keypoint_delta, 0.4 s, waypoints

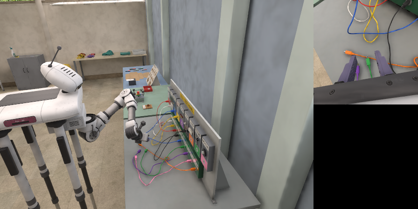R -117 757 1082, 25 70 67, 94 0 -35, 42. Base. Camera 879, -2 42 91, 100 4 0

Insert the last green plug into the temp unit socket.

R503555496484502498487502508 B500500500
